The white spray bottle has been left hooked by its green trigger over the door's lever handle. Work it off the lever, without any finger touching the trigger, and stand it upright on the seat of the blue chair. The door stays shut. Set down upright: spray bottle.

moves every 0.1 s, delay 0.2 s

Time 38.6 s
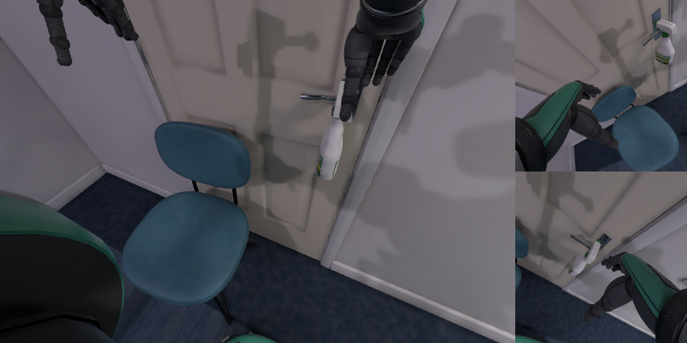C547 R535544332500600499545501589096t515488623i521606624m504606625r487607622l472604602e591507256 L437523346500600500455500410096t515512623i521394624m504394625r487393622l472396602e383534284

hold
R500496500 L501504501501499499500
R500490500 L502510502502498498500
R500481499 L504520504503497496500
R500473499 L506530507505495493500
R499468499 L508539509507493490500
R499467499 L511545510508491488500e495528470
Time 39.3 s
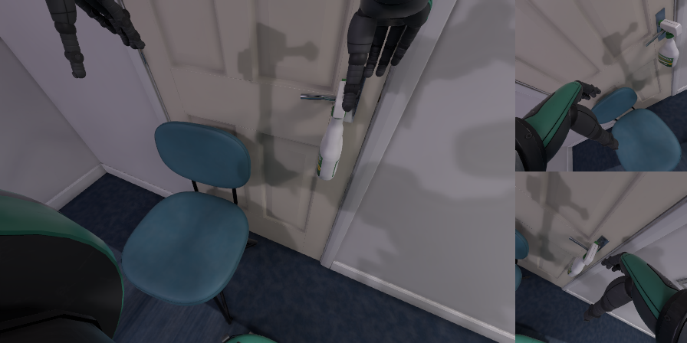C547 R535537332500600499545501589096t515488623i521606624m504606625r487607622l472604602e589504255 L439531349506600505460507409096t515512623i521394624m504394625r487393622l472396602e381539278

R500471500 L514547511508490486500
R500479500 L516546510508491485500
R500488500 L517544508507491485500e502527474
L518541508506491485500
L519539507505491484500
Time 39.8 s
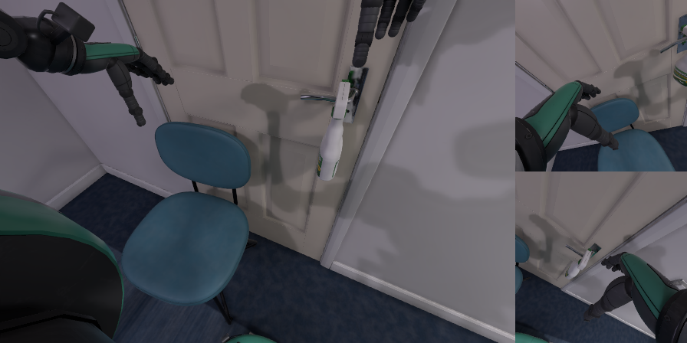C547 R535524332500600499545501589096t515488623i521606624m504606625r487607622l472604602e586499255 L449557355529593522482528406096t515512623i521394624m504394625r487393622l472396602e380552263

L521536506504491483500
L522533504504491483500
L524531503503491484500
L526529502501490484500
L528526501500490484500
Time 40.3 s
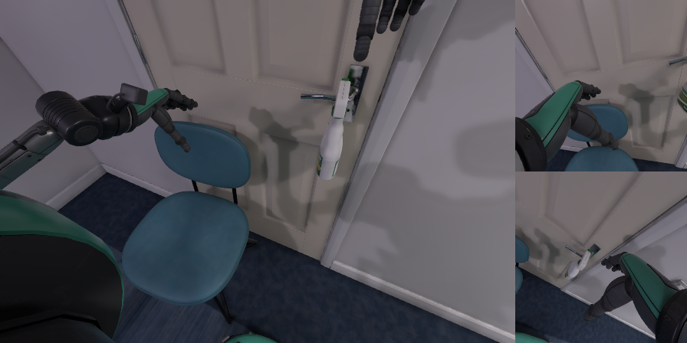C547 R535524332500600499545501589096t515488623i521606624m504606625r487607622l472604602e586499255 L459573359549581533504535407096t515512623i521394624m504394625r487393622l472396602e382561257

L530524500500490484500
L532522500500490485500
L534520499499489485500
L536519497498489485500
L539518496498488486500e550546494
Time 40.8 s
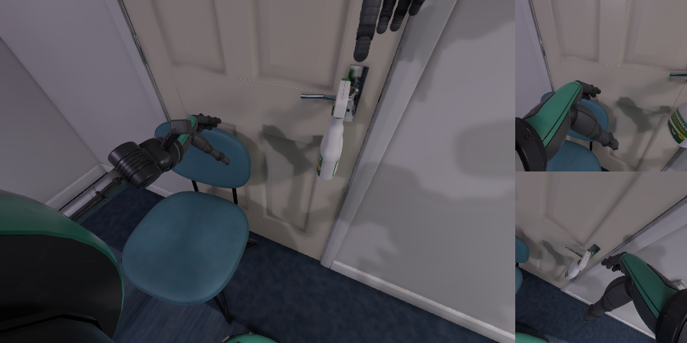C547 R535524332500600499545501589096t515488623i521606624m504606625r487607622l472604602e586499255 L476585359562565543531529410096t515512623i521394624m504394625r487393622l472396602e394581258

L542517495498487487500e557542492
L544515493498486488500e564537488
L545514492498486489500e568530485
L547513490498486490500e561521492
L549513488497485491500e548513505
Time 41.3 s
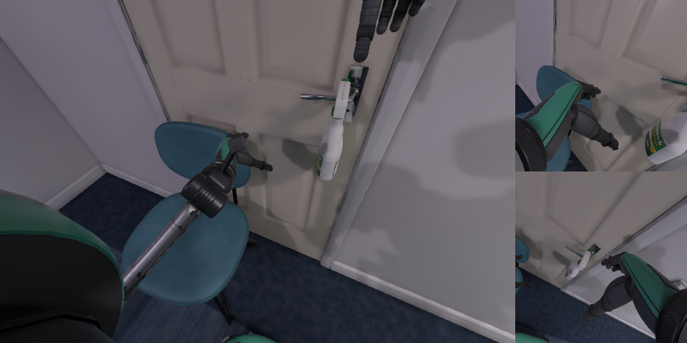C547 R535524332500600499545501589096t515488623i521606624m504606625r487607622l472604602e586499255 L498593357564552556558515420096t515512623i521394624m504394625r487393622l472396602e425603252

R500499500 L550512487498484491500e540507517
L550510485499483492500e539503524
L547509484500484494500e539501526
L543506484500486495500e538498525
L534504487500490497500e531496521
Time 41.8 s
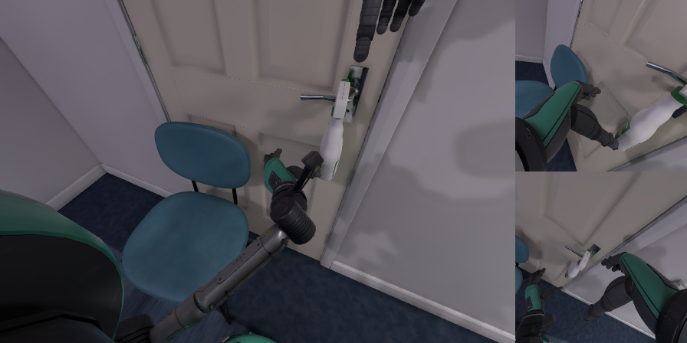C547 R535524332500600499545501589096t515488623i521606624m504606625r487607622l472604602e586499255 L524599350553544573580503440096t515512623i521394624m504394625r487393622l472396602e449607260

L523502491500493498500e523496513
L512502494500496499500e514498505
L505501497
L501500499499500500500
hold
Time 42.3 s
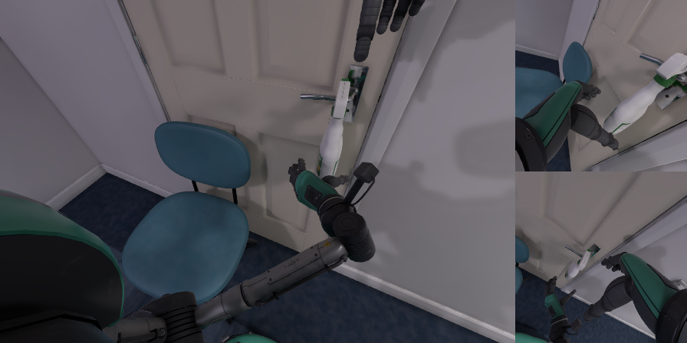C547 R535524332500600499545501589096t515488623i521606624m504606625r487607622l472604602e586499255 L535600345545542579587500451096t515512623i521394624m504394625r487393622l472396602e459605265

hold
L501501504
L503502509m500501500r500501500e502498510
L507503517i500502501r500505500l500503502e505495516
R500500500 L510506525500499500500t500489503i500505502m500503501r500506500l500504502e511494518
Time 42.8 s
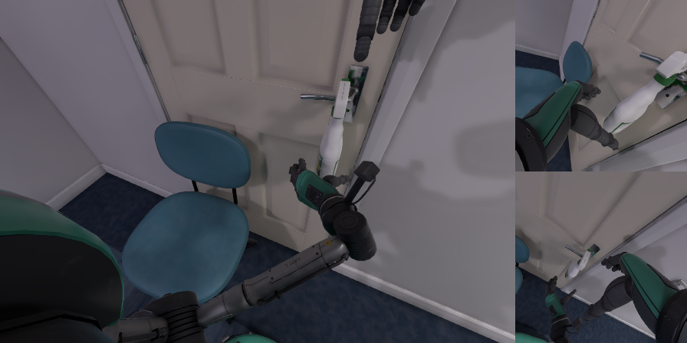C547 R535524332500600499545501589096t515488623i521606624m504606625r487607622l472604602e586499255 L535600347545542579587500451096t515512623i521394624m504394625r487393622l472396602e460605267

L513507531t500498501i500502501m500503500r500502500l500501501
L514508533t500495501i500505501m500505500r500505500l500503501
L513506532t500497500i500509500m500509500r500505500l500506503
L511506528i500504500m500510500r500505500l500505503e513489519
L508505523t500492500i500506499m500511500r500508500l501505503e509490519
